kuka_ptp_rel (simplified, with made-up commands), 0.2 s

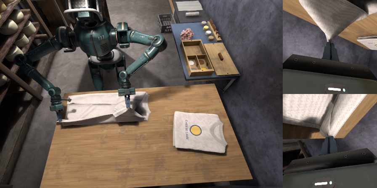R joints 81 61 -108 108 -153 47 -57, 557 -298 88, 72 -2 -69, 49 72 50, 4. L joints 115 45 -135 122 -158 60 -59, 550 213 201, 86 4 -52, -13 98 -16, 2. Torso joints 406. Base. Camera 989 292 1060, -52 2 -85, 7 100 -3

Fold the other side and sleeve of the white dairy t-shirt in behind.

R: PTP_REL {A1 -0.45, A2 0.82, A3 -0.09, A4 1.37, A5 -1.11, A6 0.45, A7 0.78}
R: GRIP(6.4)
L: PTP_REL {A1 -0.98, A2 2.80, A3 3.15, A4 2.38, A5 4.34, A6 1.15, A7 -4.82}
L: GRIP(0.0)
